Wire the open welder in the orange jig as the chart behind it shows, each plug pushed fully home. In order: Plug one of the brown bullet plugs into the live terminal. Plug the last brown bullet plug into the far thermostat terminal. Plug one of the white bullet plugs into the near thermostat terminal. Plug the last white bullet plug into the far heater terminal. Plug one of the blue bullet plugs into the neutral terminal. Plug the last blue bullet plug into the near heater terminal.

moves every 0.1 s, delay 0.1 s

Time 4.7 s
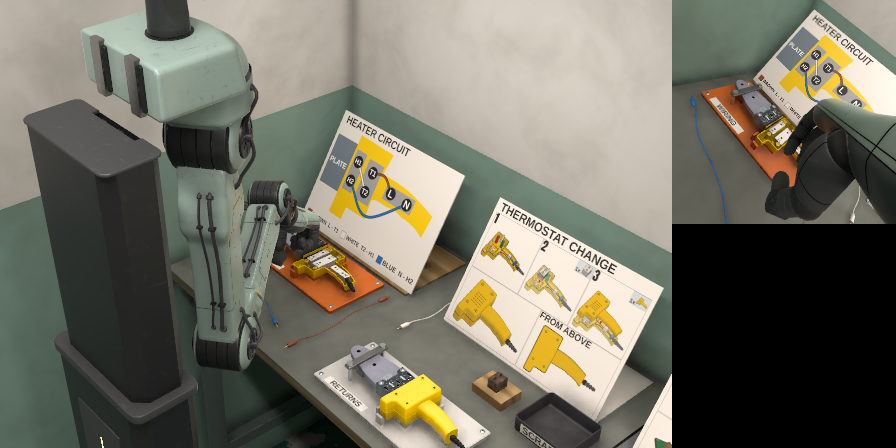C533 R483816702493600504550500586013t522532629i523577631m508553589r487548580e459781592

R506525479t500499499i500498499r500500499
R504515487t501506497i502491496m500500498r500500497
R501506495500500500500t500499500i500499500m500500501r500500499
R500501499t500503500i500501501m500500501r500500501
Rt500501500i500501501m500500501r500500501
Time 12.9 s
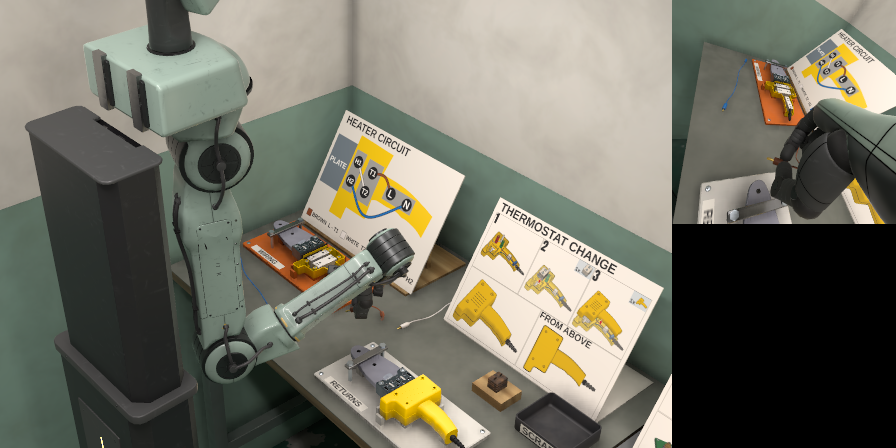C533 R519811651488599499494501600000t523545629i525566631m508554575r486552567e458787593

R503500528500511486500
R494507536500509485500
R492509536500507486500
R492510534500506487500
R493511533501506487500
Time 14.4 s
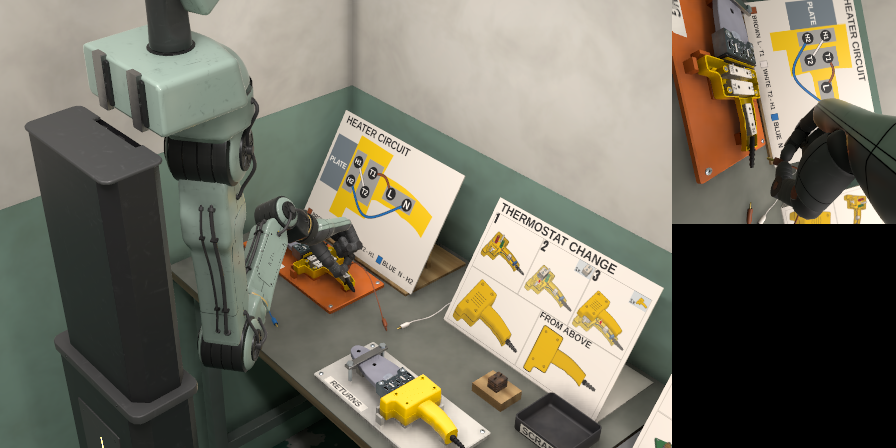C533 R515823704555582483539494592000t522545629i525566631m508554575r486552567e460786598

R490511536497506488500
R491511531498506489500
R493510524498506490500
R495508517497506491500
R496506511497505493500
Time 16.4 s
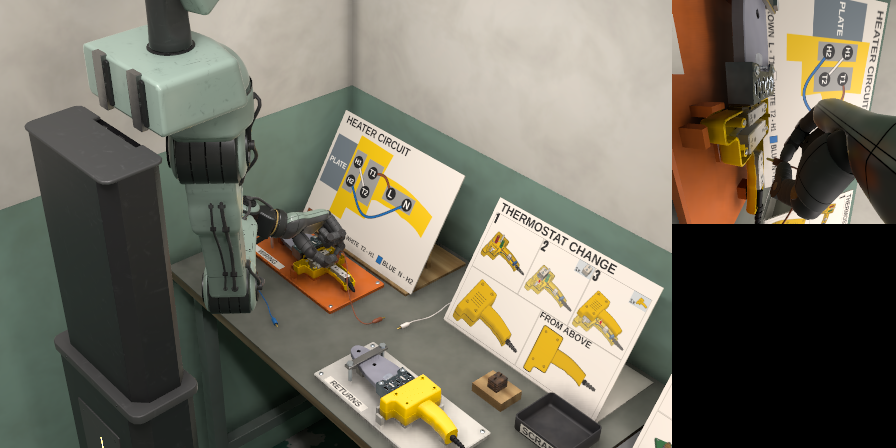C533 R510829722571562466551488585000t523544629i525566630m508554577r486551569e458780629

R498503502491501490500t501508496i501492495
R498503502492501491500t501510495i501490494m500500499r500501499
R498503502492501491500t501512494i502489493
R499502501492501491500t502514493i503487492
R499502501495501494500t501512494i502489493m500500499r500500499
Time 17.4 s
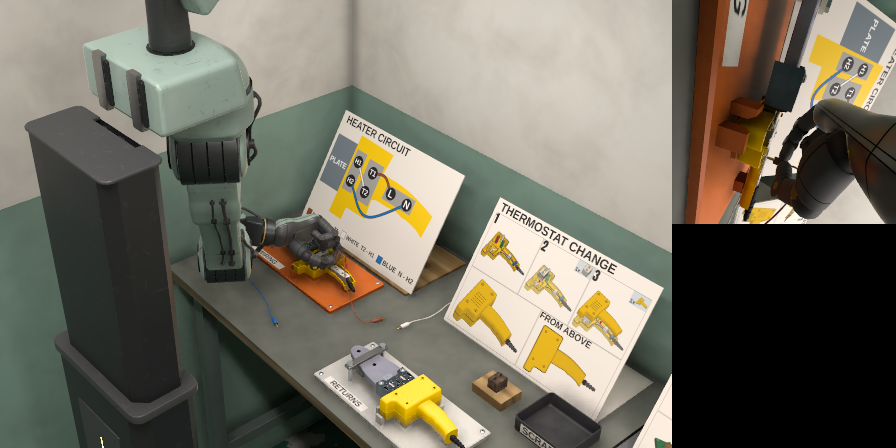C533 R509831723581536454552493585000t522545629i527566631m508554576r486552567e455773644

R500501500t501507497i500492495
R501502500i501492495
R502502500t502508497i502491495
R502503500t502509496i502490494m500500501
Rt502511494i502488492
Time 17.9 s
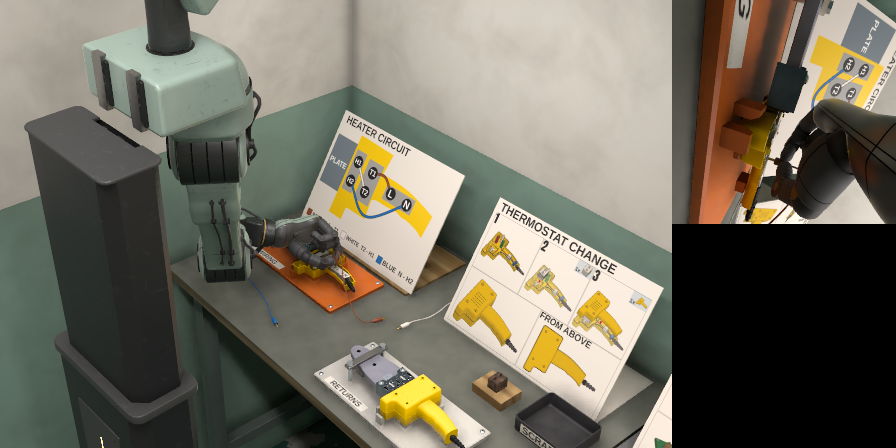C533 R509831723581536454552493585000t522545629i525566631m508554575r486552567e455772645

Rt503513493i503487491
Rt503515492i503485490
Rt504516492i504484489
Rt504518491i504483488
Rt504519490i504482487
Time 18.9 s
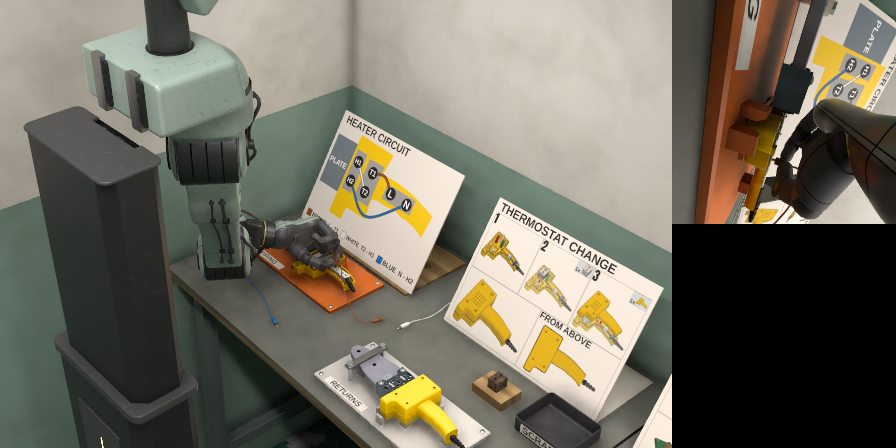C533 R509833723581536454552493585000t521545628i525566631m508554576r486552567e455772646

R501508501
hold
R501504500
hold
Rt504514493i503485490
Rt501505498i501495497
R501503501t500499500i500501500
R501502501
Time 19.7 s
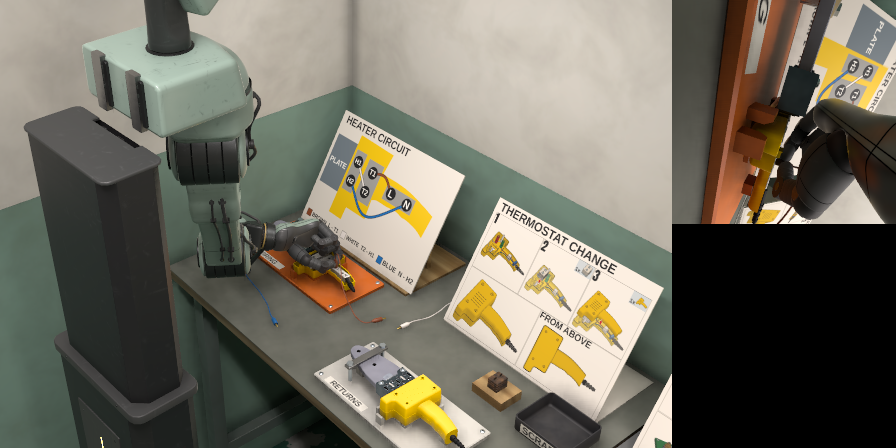C533 R509834723581536454552493585000t521545628i525566631m508554576r486552567e455771647

R501501501t501499500i500501500
R501499500t501499500i500502500
R500496501t501497500i500503500
R496486503t501493501i499507500m500499504r500499503
R491475506501500501500t501493501m500500507r500499506
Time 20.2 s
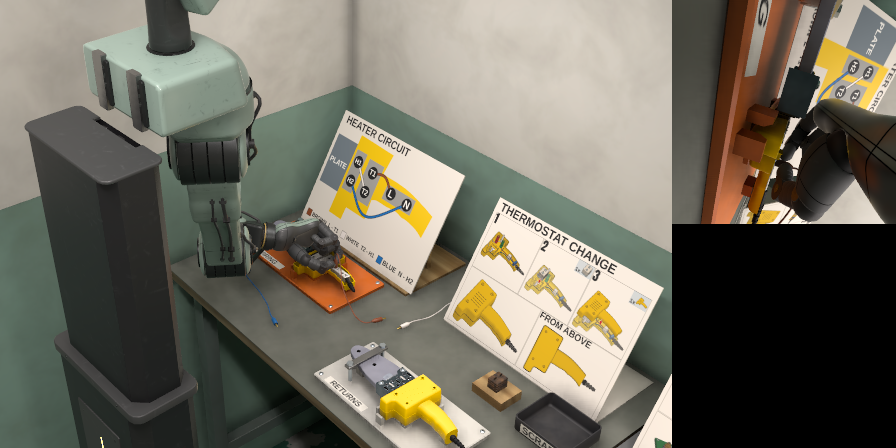C533 R509834723581536454552493585000t521543628i525568631m508554576r486552567e455771647

R482472510503501504500t501497500m500500507r500499507
R477476513506504506500t501501500m500500507r500499507
R487483507509508506500m500499506r500499506
R502491498510512505500t500501500m500499505r500498505
R510494494510514505500m500500503
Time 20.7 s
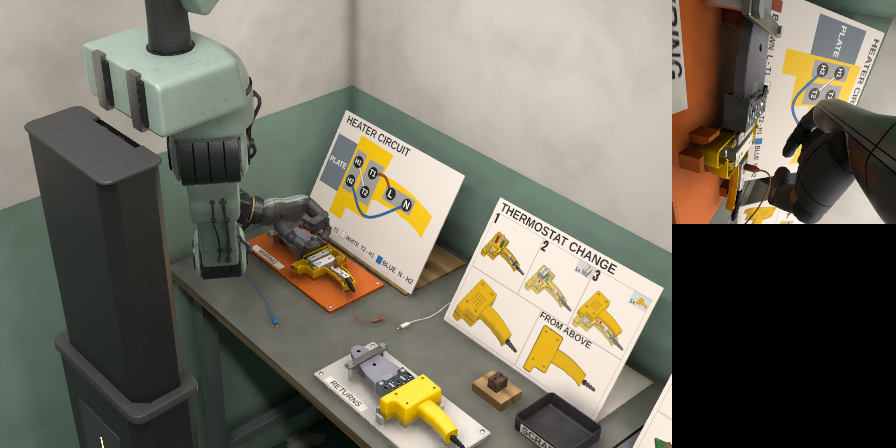C533 R501822728575547453557490581006t522538629i524574631m508553586r486550577e453771646

R512494493510515505500m500500502
R511495492511515505500
R511495493511514504500
R511494493511514503500
R511494492512514502500
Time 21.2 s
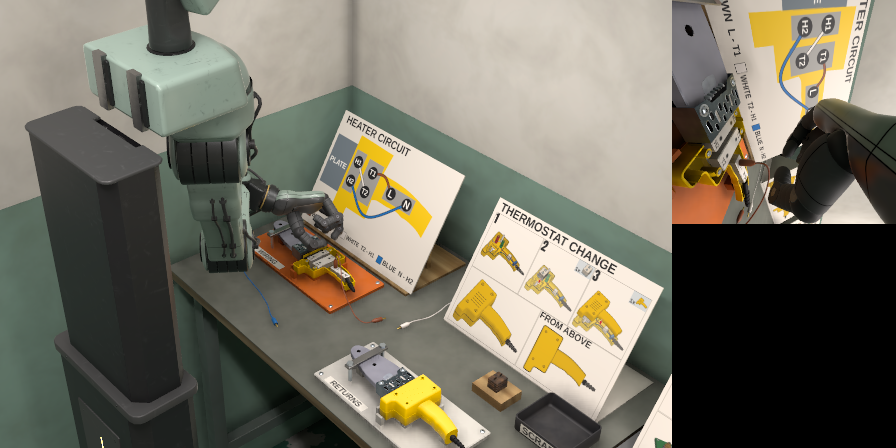C533 R506820724556563447578482560006t522538629i524574631m508552589r486548580e456770649

R511494492512514501500
R511494492512514500500
R512495491512514500500
R511496490512514501500
R512497488512513502500
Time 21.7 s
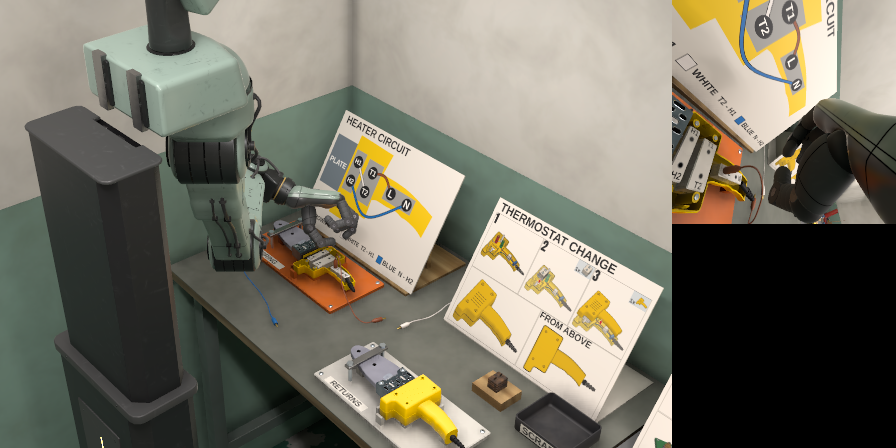C533 R511817719540577451591472531006t522538629i524574631m508552590r486548580e460770649

R512498487512513502500
R512500484513513502500
R513501484513512502500
R513501483513512502500
R512501484513513502500
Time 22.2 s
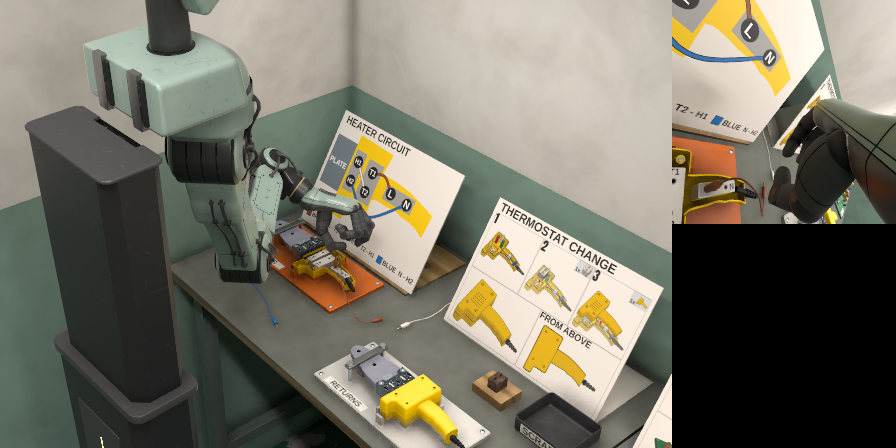C533 R517817712526589463596472501006t522538629i524574631m508552590r486548580e464773643

R512501484513513500500
R512501484513513499500
R512502483512512499500
R512501484512513498500
R510504484512513498500
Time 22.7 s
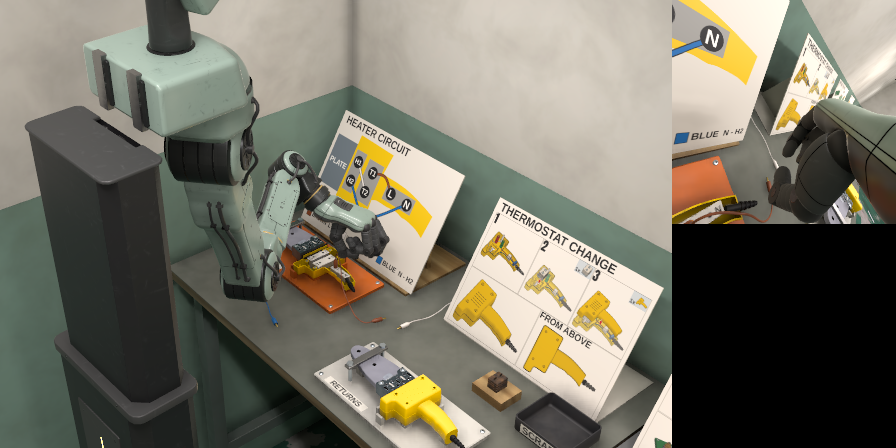C533 R524818704519597482593477471006t522538629i524574631m508552590r486548580e467777635

R507506485512513498500
R504509486511514499500
R502511487510514499500
R499514487509514499500
R497516488508514500500
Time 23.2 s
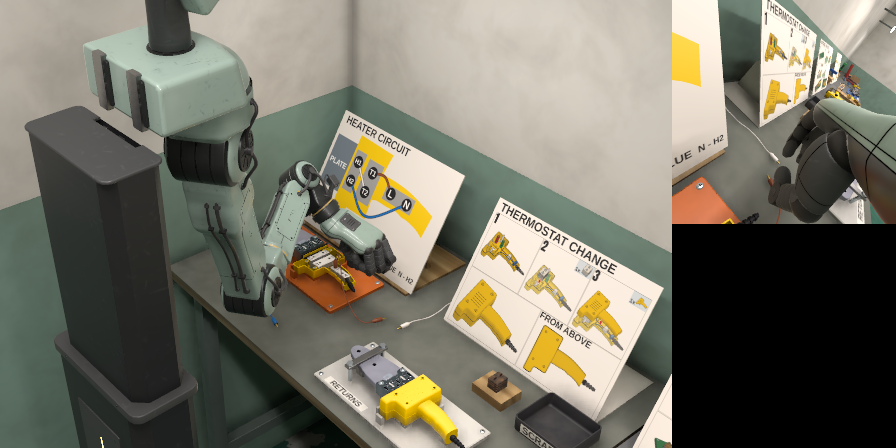C533 R527821697519598498583483446006t522538629i524574631m508552590r486548580e468780628

R496516488508514500500
R496516488508514500500
R497516488508514499500
R497515488508514499500
R497515489508514498500
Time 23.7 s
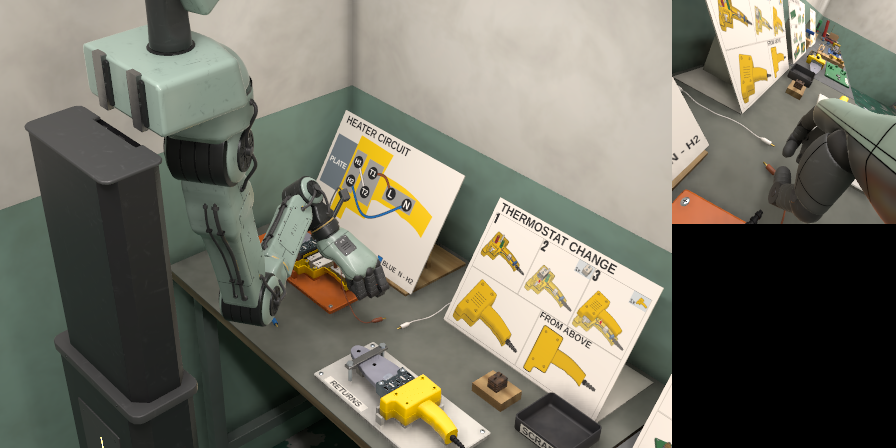C533 R525831691522597510563494422006t522538629i524574631m508552590r486548580e468782623

R497515489508514497500
R496516489507514497500
R496516489507514498500
R497512491506511498500
R498509493505508499500
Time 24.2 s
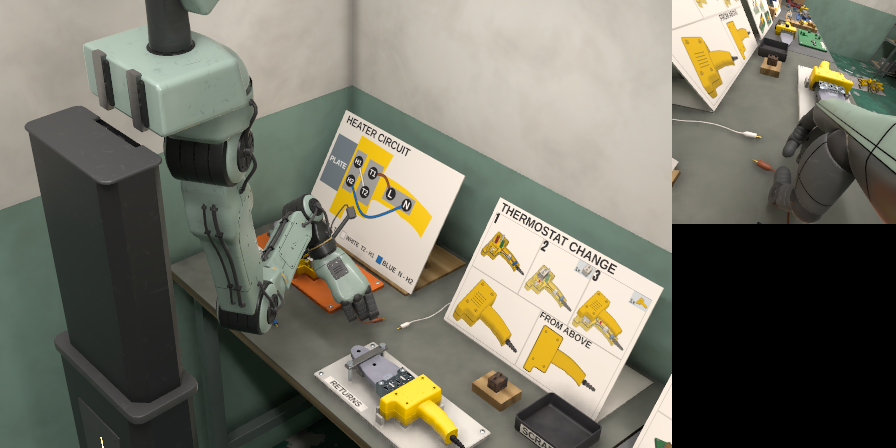C533 R524839685530594517542503409006t522538629i524574631m508552590r486548580e467783619

R499505496503505499500
hold
hold
R508504506500499501500
R515507510500498501500
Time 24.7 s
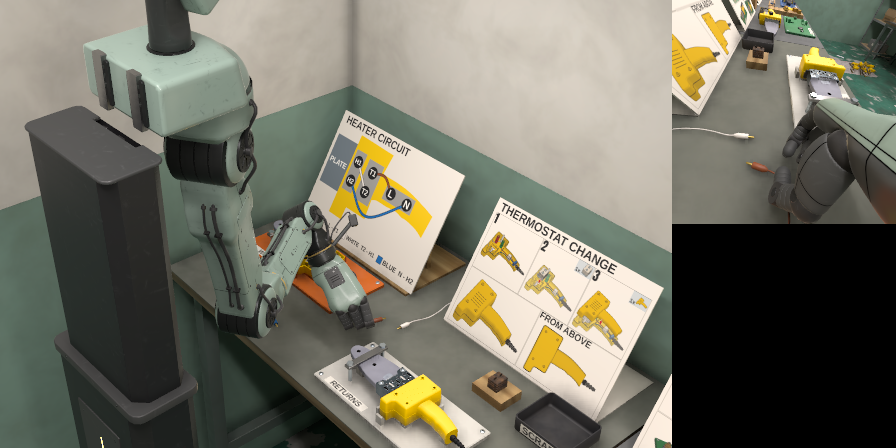C533 R524842683534592520532508406006t522538629i524574631m508552590r486548580e466783617

R515510509500498500500
R511511507500498500500
R505511503
R501508501
R500505500
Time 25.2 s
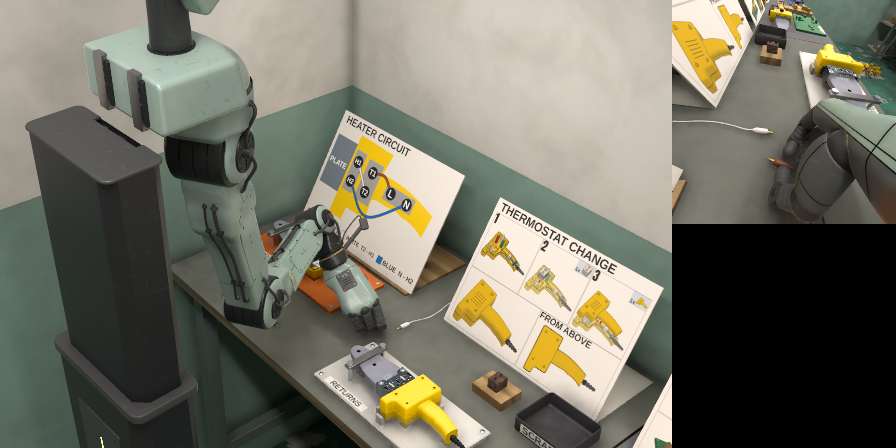C533 R530847687532592520535509407006t522538629i524574631m508552590r486548580e469782622

R500502500
hold
hold
Rt500503500i500497501
Rt500505500i500496501
Ri500496501
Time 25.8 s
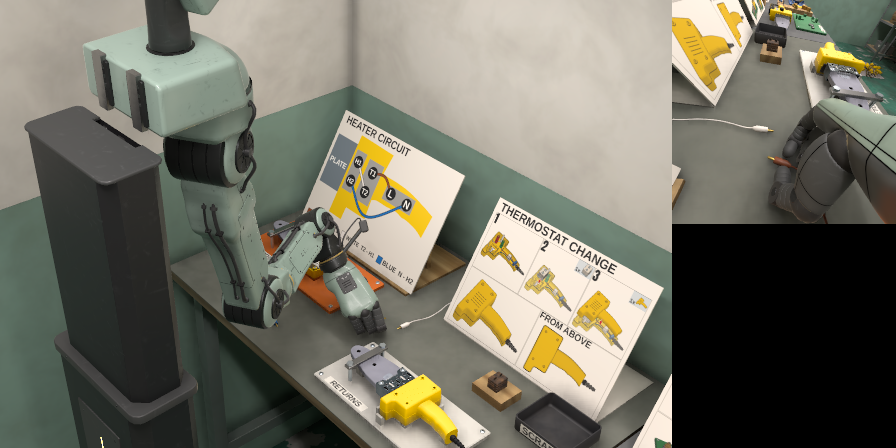C533 R530848687532592520535508407004t522539629i524573630m508552590r486548580e469782622

Rt500504499i500495500
Rt500503500i500495500
Rt500503500i500495500
Rt500499500i500501500
Rt501502498i501498499m500500499r500500499
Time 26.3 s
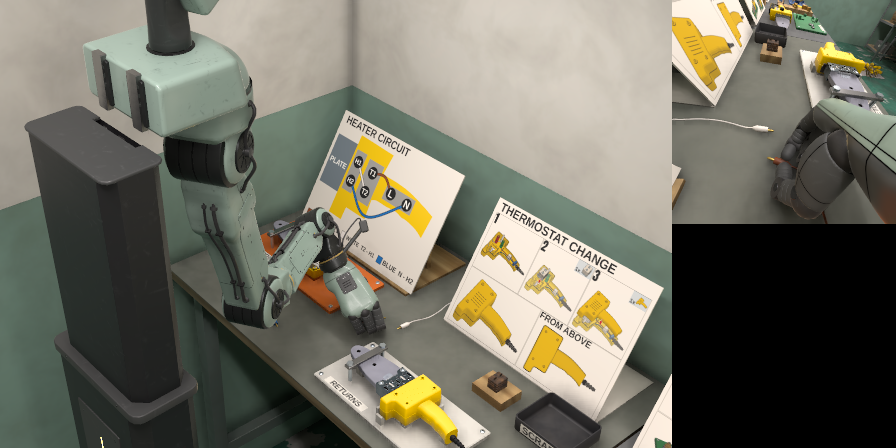C533 R530848687532592520535509407000t522544629i525567631m508552590r486548580e469782622

Rm500500497r500501497
Rt500504498i500497499m500499496r500500496
Ri500497499m500500496
Ri500496499m500500496r500500497
Rt501504498m500500496r500501497
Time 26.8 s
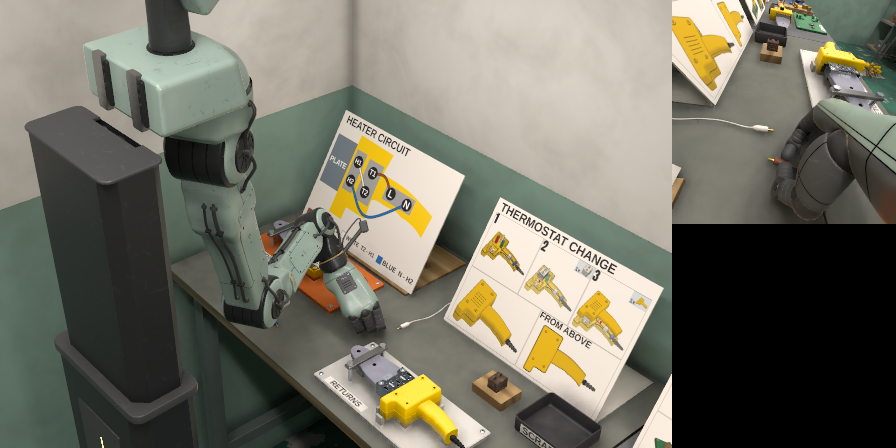C533 R530848687532592521535509407000t522544628i525567630m508552586r486548576e469782622

R500498500499498501500t501505498i501495498m500500496r500501497
R500492499498495502500t501506498m500500497r500501497
R501486500498492503500t501507497i501494497m500501497r500501497
R502482502497490503500t501504498i501496498m500500497r500501497
R501477510495489502500t500503499i500497498m500501497
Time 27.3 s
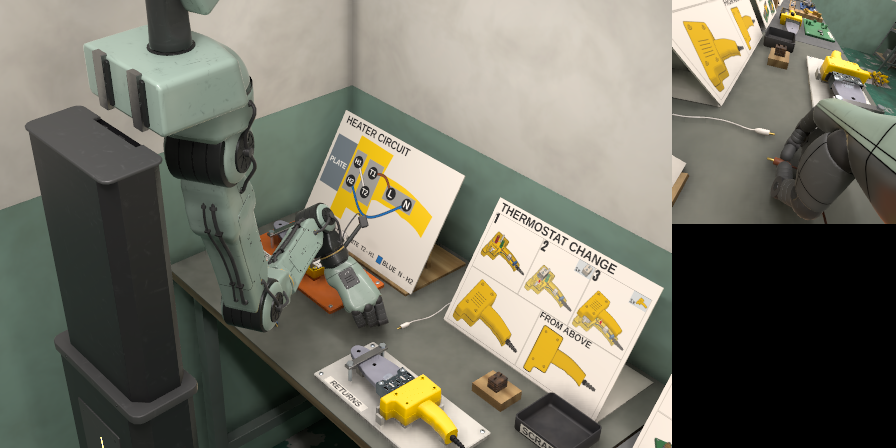C533 R530844687527594521543507410000t522544628i525566631m508553580r486550571e469782621

R500471521492487501500r500501498
R500468529490485499500t501504499i501496498
R499467532490484499500t501505498i501495498m500501499
R498468531490484499500t501506497i501494497r500501499
R498471528490484500500i501493496
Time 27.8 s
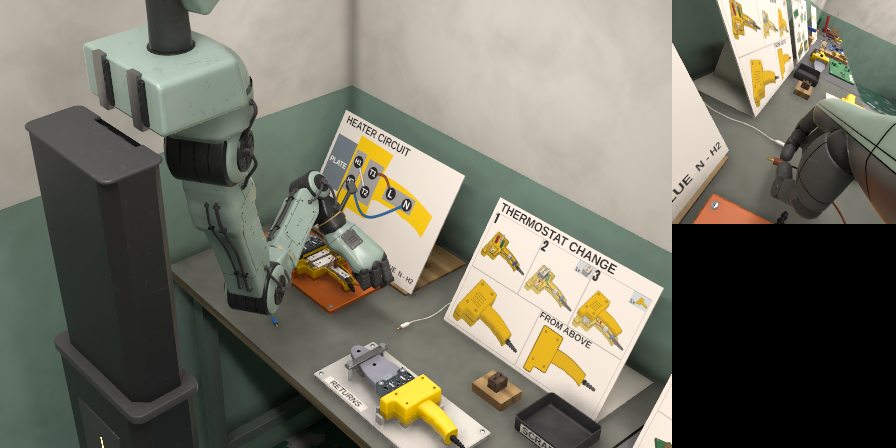C533 R529828700522597512566494425000t522544629i525566631m508554577r486551568e470779629

R496478526490484500500t501504498i501496497m500500499
R493485523491484500500t501503499i501496498
R490492520490485501500t501504498
R489497517490485502500t500503498m500500501r500499501
R488500516490485502500
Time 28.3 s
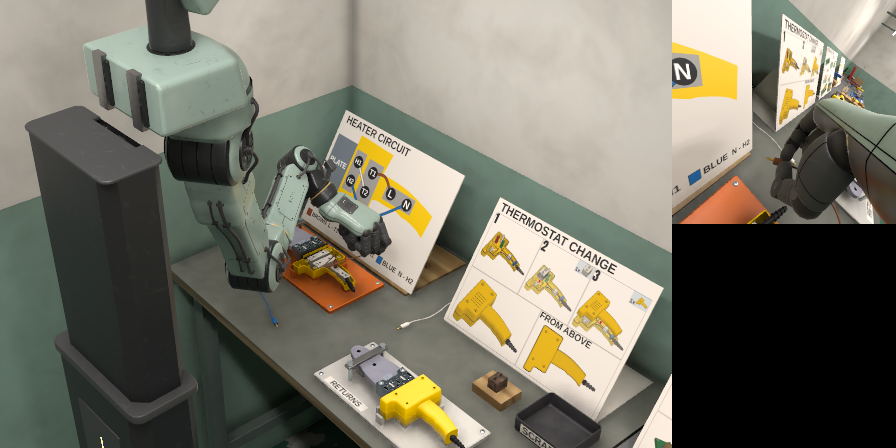C533 R526819712519598498585482450000t522544629i525566631m508554576r486552568e469775640

R488502515490485501500t500503499
R487502516490484501500m500499501
R487502517490484500500
R487502517490485499500
R486502517490485498500
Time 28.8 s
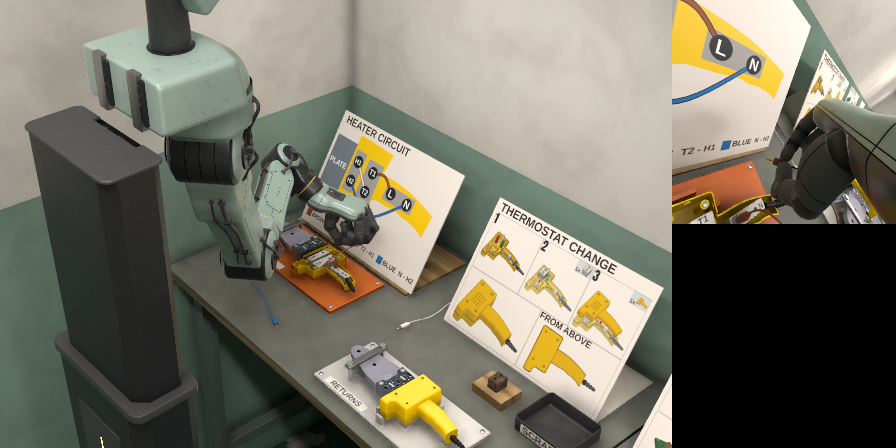C533 R519820720521596484595476481000t522544629i525566631m508553577r486551569e466772645

R486501518490485497500
R486502516490485497500
R487503515490485498500
R490503512490485498500
R492503508490484498500
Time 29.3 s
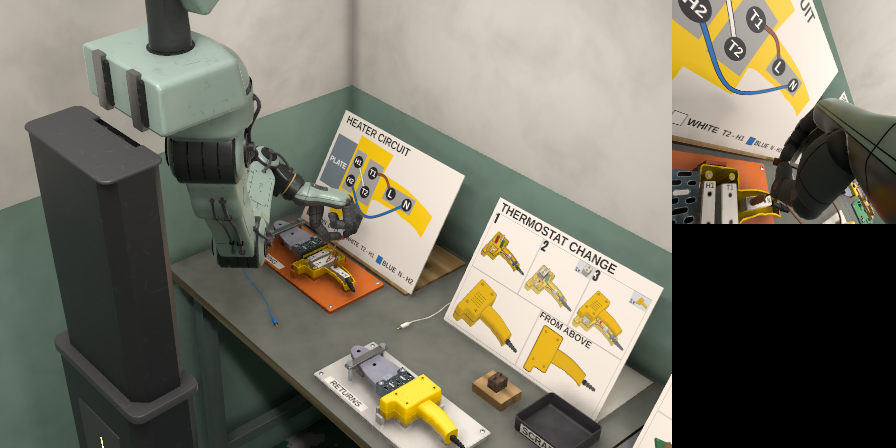C533 R512821729532590472595471515000t522544629i525566631m508553578r486551569e462769651

R494503505490484499500
R496504502490485500500
R497505501490485499500t501505498i501495497m500501499
R497505501490485499500r500501499
R497504501489485498500t501506497i501494496
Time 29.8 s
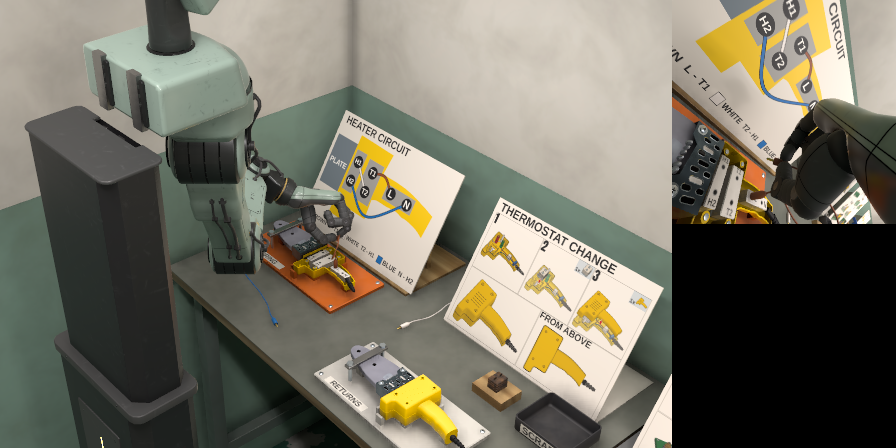C533 R510822731543583465585476547000t522544629i525566631m508554577r486551569e460771648

R497504500489485497500t501507497i501493496m500500499
R496505500490485497500t501508496
R496505500491485496500
R496505501491485495500
R495505501491485495500
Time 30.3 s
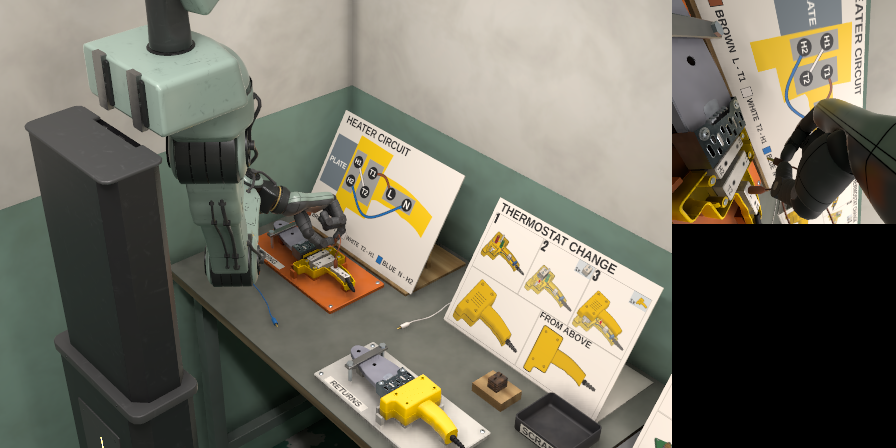C533 R508824731559572464566483573000t522544629i525566631m508554576r486552568e459774642

R495505500491485495500
R496507500493486495500
R497512500496489496500
R498511500498493497500
R500506500t501505498i501494497
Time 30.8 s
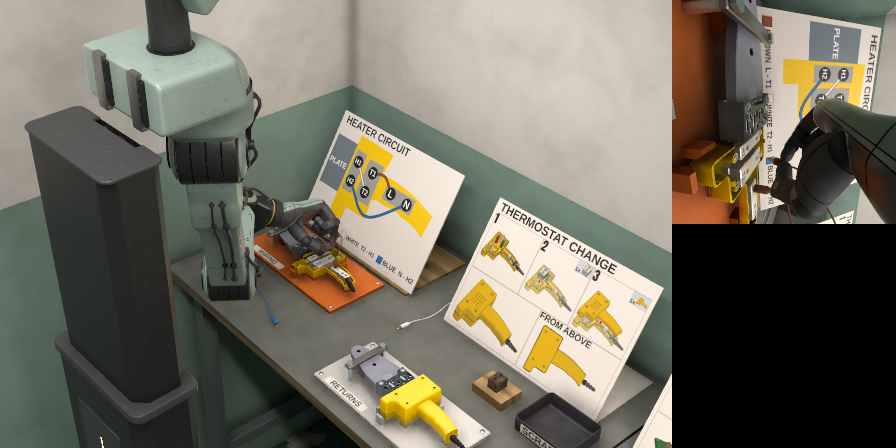C533 R507828732573562471545489589000t522544629i525566631m508554576r486552568e457777636

Rt501503499i501496498
R500500500m500500501
Rr500499501
hold
hold
R500501501496500496500t501505498i501495497m500500501
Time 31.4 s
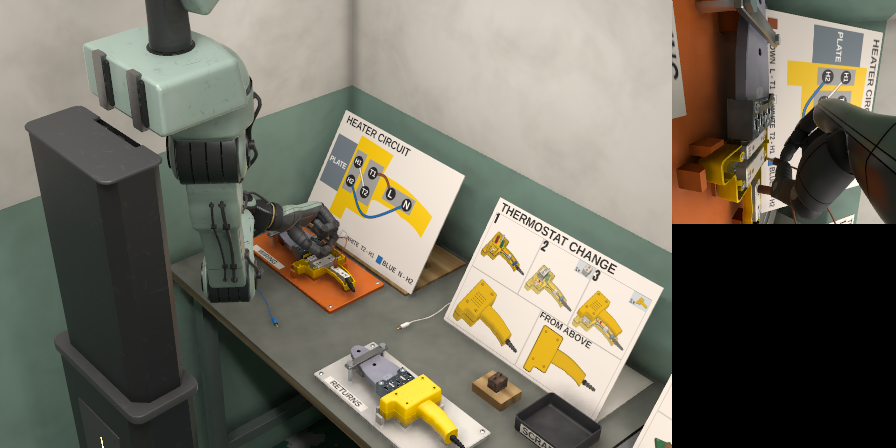C533 R507829732574561471544489589000t523544629i525566631m508554577r486551568e457777635

R499502502492501491500t501507497i501493496
R498503503491501490500m500500499r500500499
R498503503491501490500t501509496i502491495
R498503501492501490500t501508496i502492495r500501499
R498502501492501491500t501510495i502490494
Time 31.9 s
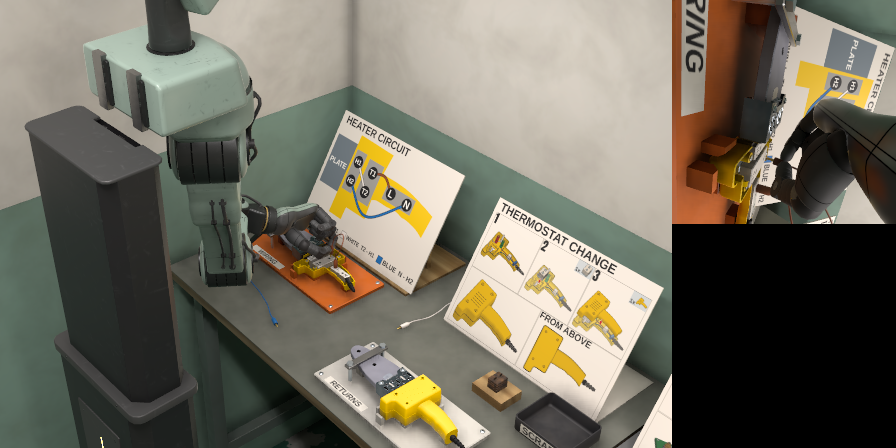C533 R506830732581546463544494590000t523544629i525566631m508554576r486551568e455773644

R499502501495501495500t501511494i501488493
R499502501t502513493i502487492
R499503499500500500500t502512494i503488493
R498501499t501508496i502492495m500500499r500500499
R498501499t501508496i501491494
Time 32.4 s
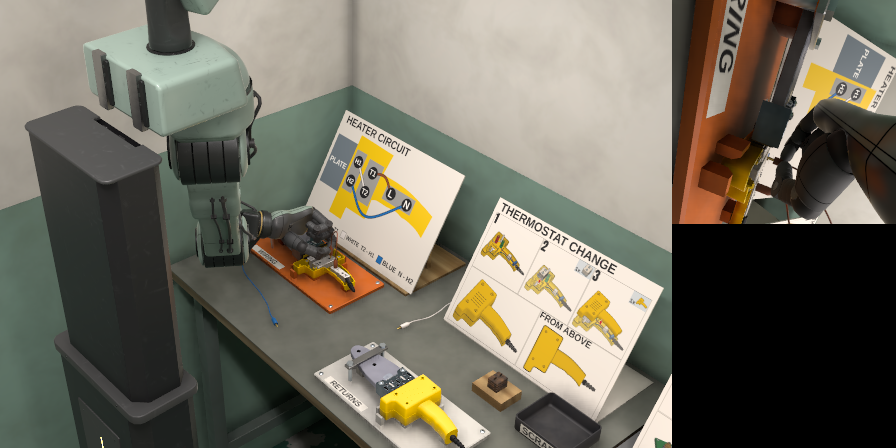C533 R506830733584536460544496590000t522545629i525566631m508554576r486552568e453768651

R498502500t502510495i499489493
R500501501t502507497i500492495
R501501501t502508496i501491495
R501502500t502510495i501489493r500500501
R501503500t503512494i503488493
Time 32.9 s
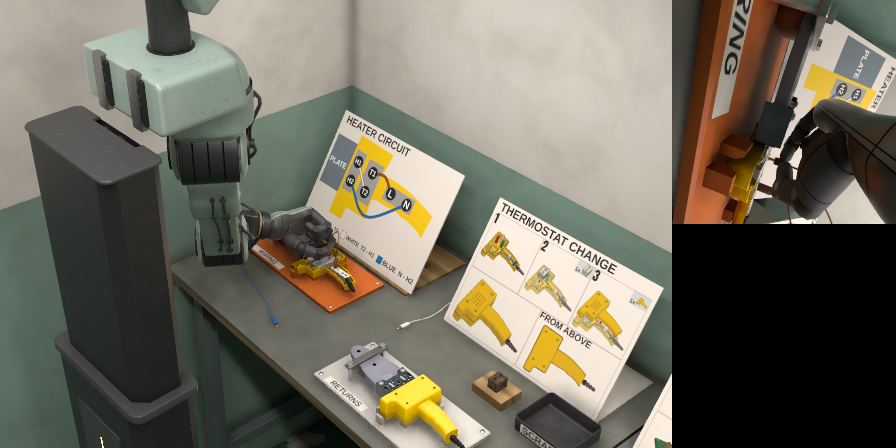C533 R506831732584536460544497590000t521545629i525566631m508554575r486552567e453768651

Rt503514493i503486491
Rt503515492i502485490
Rt504517491i500483488
hold
hold
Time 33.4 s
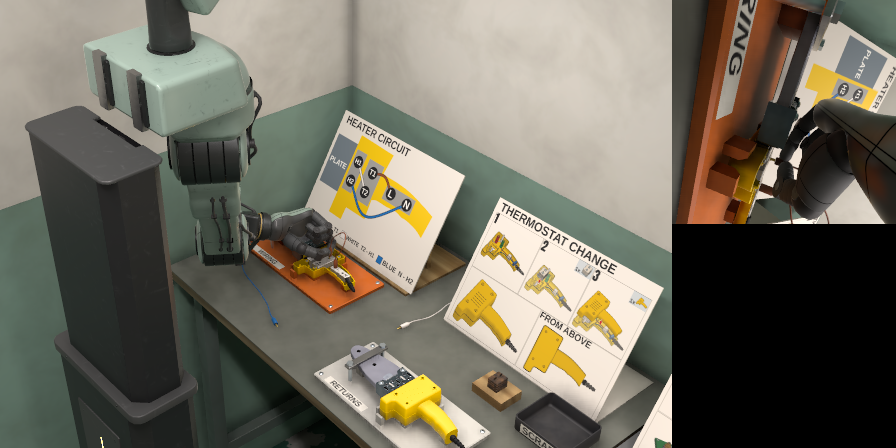C533 R506832732584536460544497590000t521545629i526566631m508554575r486552568e453768652

hold
hold
hold
hold
hold
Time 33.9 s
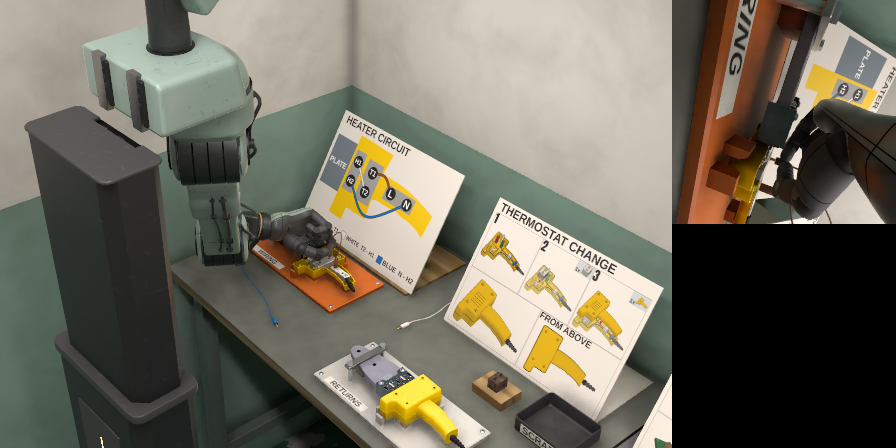C533 R506832732584536460544497590000t521545629i525566631m508554575r486552568e453768652

hold
hold
R500501501
R500502501t505519489i504482487
R500505501t506519489
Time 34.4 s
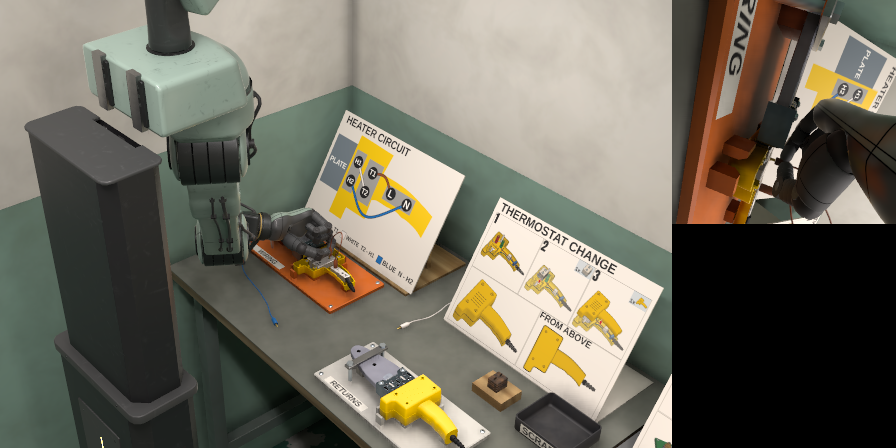C533 R506832732584536460544497590000t521545629i525565631m508554575r486552568e453768652

R500507501
R500508501
R500509500
R500508500
hold
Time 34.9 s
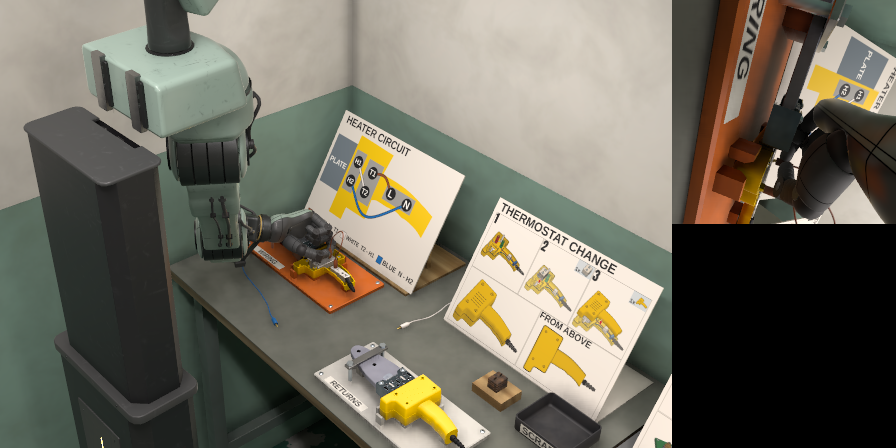C533 R506833732584536460544496590000t520545628i525565631m508554575r486552568e453766654

hold
R501503501t505515492i503486490
Rt502505498i501495497
R500502501t500499500i501500500
R500501501i500501500
R501500501i500501500
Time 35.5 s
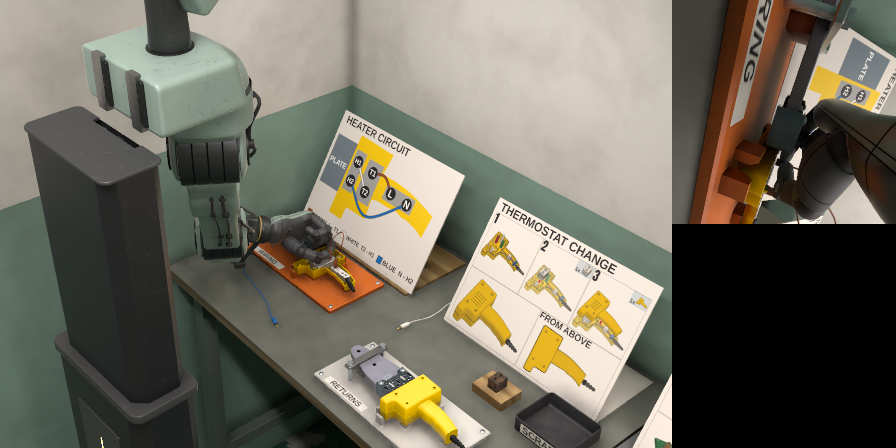C533 R505834733584536460544496590000t520544629i525566631m508554575r486552568e453766654

R501497501t500499500i499502500
R497486502t501497500i500503500
R492475504500500501500t501493500i499508500m500499504r500499503
R485472510501499505500t502494500m500498508r500499506
R482474515502498509500t501497500m500498509r500499506
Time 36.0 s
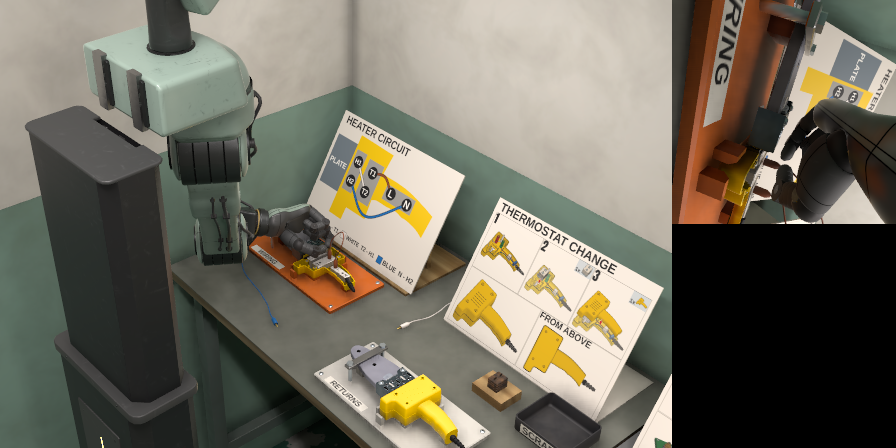C533 R504828734584537460544497590002t521540629i525570631m508554576r486552568e453768651

R497478517500497513500t501501500m500499508r500499506
R519483515498495516500m500501506r500499505
R532486512497493517500m500501505r500498505
R535487509498493517500
R534490502500493517500
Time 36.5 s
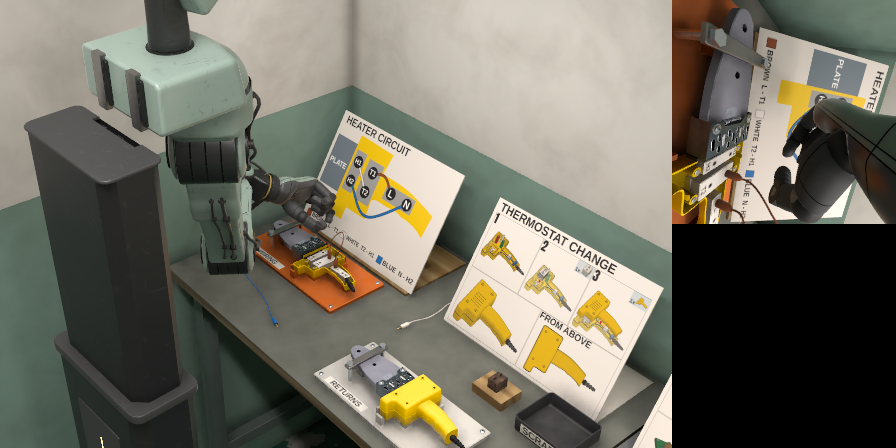C533 R504819742576554465538507592006t522538629i524575631m508552587r486550577e458771648

R533494494502493517500
R531499484504493517500r500500501
R530504475507494516500
R529507469508495516500
R528509466509496516500
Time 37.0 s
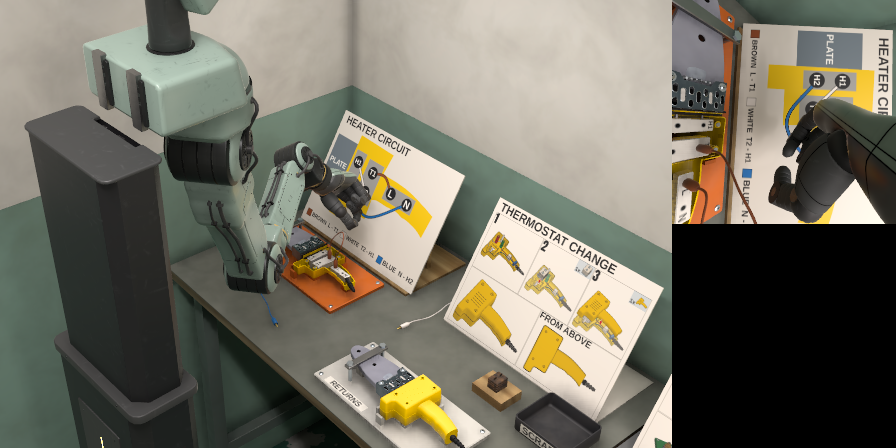C533 R523817737557579478520513597006t522538629i524575631m508552589r486548580e469776637

R527509466509496516500
R526510466508495516500
R526510467507494516500
R527510467507494516500
R527509468506494517500
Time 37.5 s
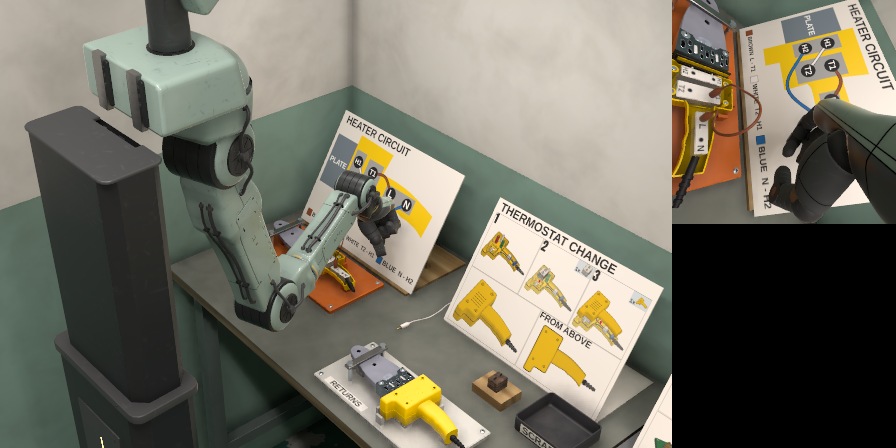C533 R537823720531595496507502600006t522539629i524575631m508552589r486548580e476781620

R525509468505494517500
R525509469505493517500
R525510469505493517500
R525509470504492516500
R523510471502491516500
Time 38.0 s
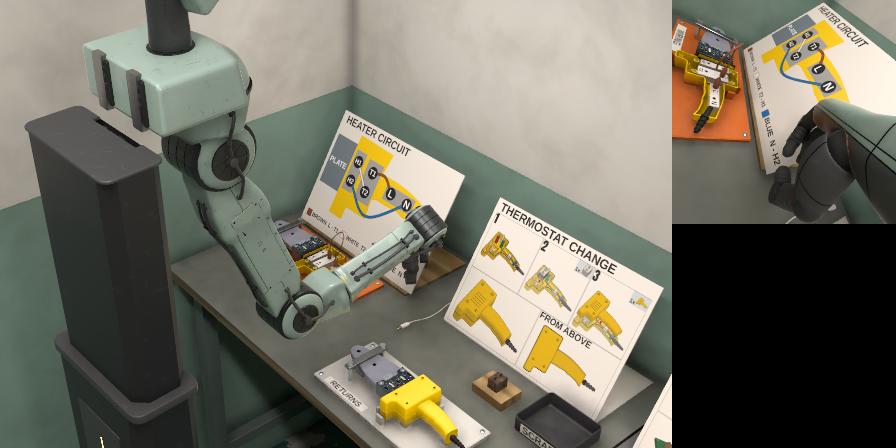C533 R548827704503600508496492600006t522539629i524575631m508552589r486548580e488780615

R517512476498490514500
R510514482495489512500
R501515489491489509500
R496514495489489506500
R494514498488488504500
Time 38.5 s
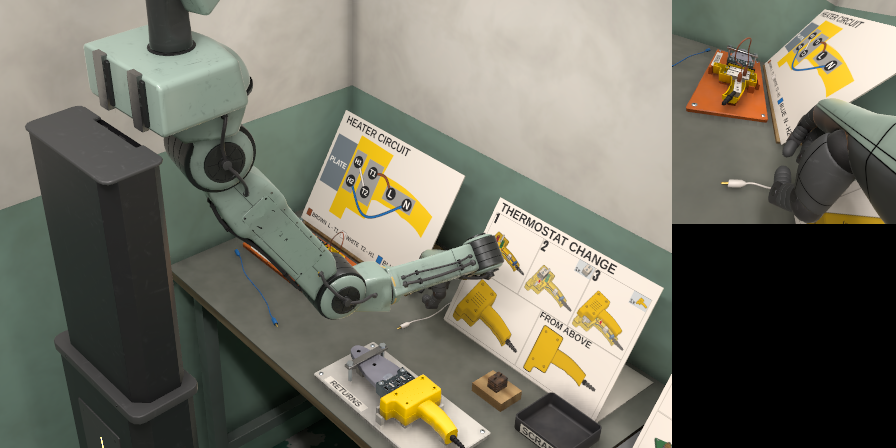C533 R556835690474596502478492597006t522539629i524575631m508552589r486548580e508770620

R494514499489488503500
R495512499491490503500
R496509499492492502500
R498504499495496501500
hold
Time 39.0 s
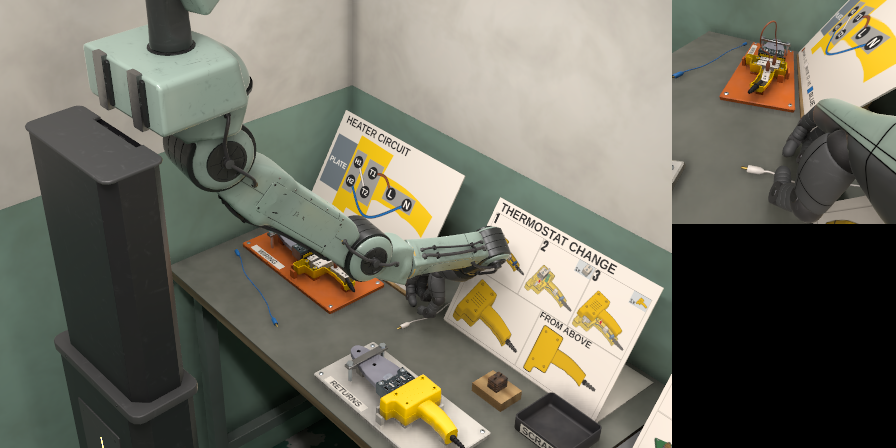C533 R552842688469593479459507591006t522539629i524575631m508552589r486548580e519758631

R499500500
hold
R499501500
R494503494500499500500
R487506488500498500500
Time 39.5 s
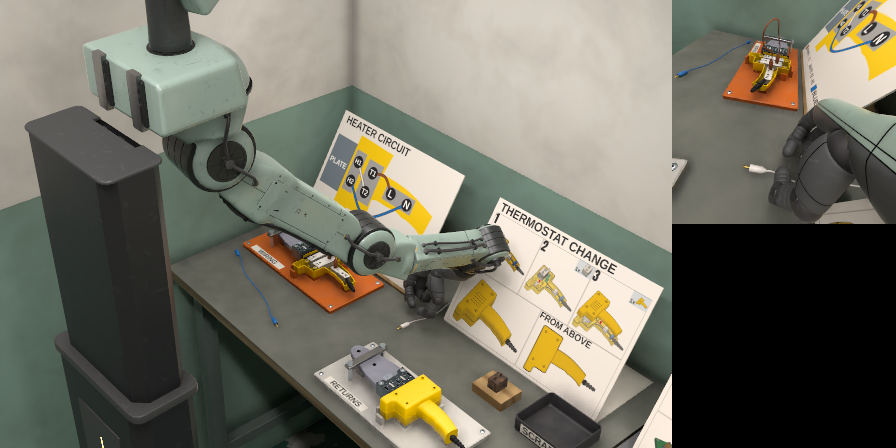C533 R552842688469592477459509591006t522539629i524575631m508552589r486548580e520757632

R485509487500498500500
R488510489
R493511494500499500500
R498511498
R500506500
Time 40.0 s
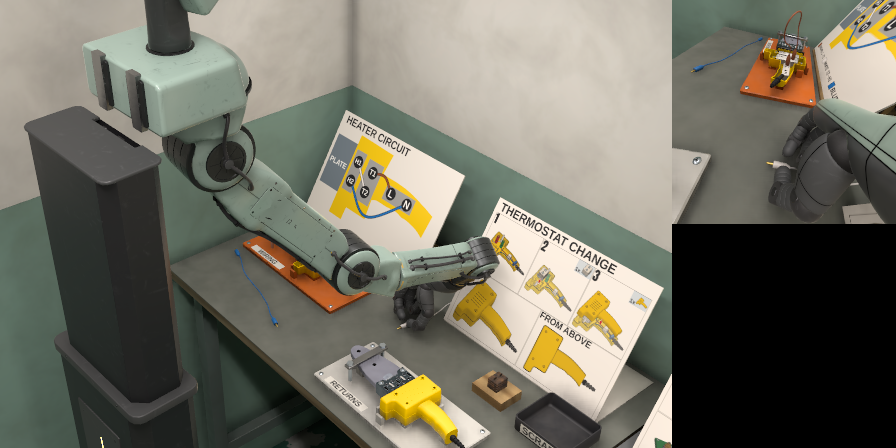C533 R546847683470592476456509590006t522539629i524575631m508552589r486548580e513764627

hold
hold
R501501500t500502500i500497500
Rt500504500i500495500
R501501499t500504500
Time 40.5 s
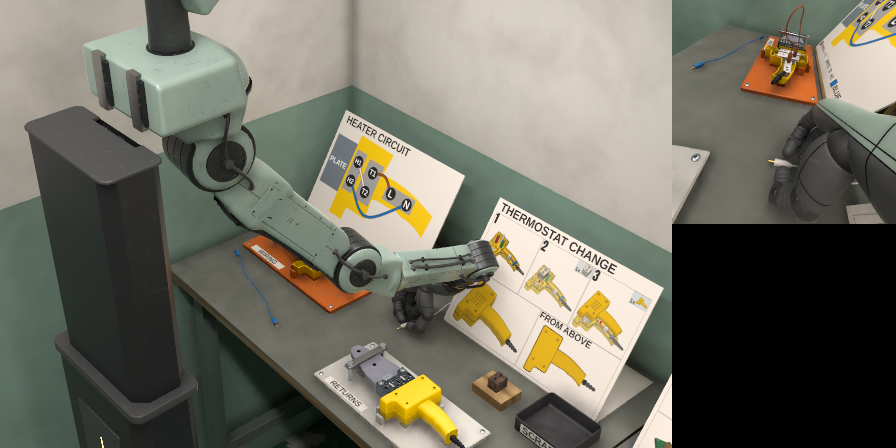C533 R546848683470592476456508589005t522539629i524574630m508552589r486548580e514763628

Rt500504500i500496501
Rt500503500i500496501
Rt500503500i500495501
R500501500t500504500i500498500
Rt501502498i501498498m500500499r500500499
